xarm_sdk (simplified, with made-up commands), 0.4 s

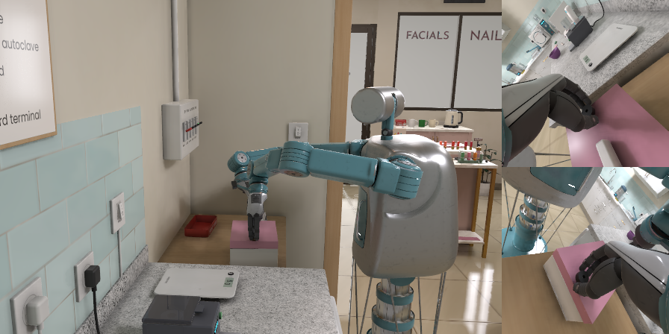R 509 -90 982, 0 1 -100, -56 83 0, 26, tips 15 27 124, 22 68 125, 3 67 126. L 495 93 982, 0 0 -100, 9 -100 0, 26, tips 17 -26 124, 21 -66 125, 4 -68 125. Base. Camera 369 1535 1508, 9 -98 -20, -100 -10 1
right.set_servo_cartesian([509.0, -90.5, 982.1, 179.8, 0.3, -146.0])
right.set_gripper_position(231)
right.move_thumb(14.7, 26.6, 124.2)
right.move_index(22.0, 68.1, 125.4)
right.move_middle(3.4, 67.2, 125.5)
left.set_servo_cartesian([495.4, 93.2, 982.2, 179.7, 0.2, 4.9])
left.set_gripper_position(229)
left.move_thumb(16.6, -26.0, 124.3)
left.move_index(21.2, -66.0, 124.6)
left.move_middle(3.9, -67.8, 124.7)
base.move(0.0, 0.0, 0.0)

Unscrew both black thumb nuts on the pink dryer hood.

right.set_servo_cartesian([507.7, -88.5, 982.5, 180.0, 0.3, -190.6])
right.set_gripper_position(301)
right.move_thumb(14.8, 22.0, 124.2)
right.move_index(21.0, 70.9, 125.5)
right.move_middle(4.4, 71.6, 125.5)
left.set_servo_cartesian([494.9, 91.8, 982.6, 179.9, 0.1, -39.5])
left.set_gripper_position(299)
left.move_thumb(15.1, -21.3, 123.9)
left.move_index(21.2, -70.9, 125.5)
left.move_middle(3.9, -70.7, 124.8)
base.move(-0.1, -0.1, 0.0)
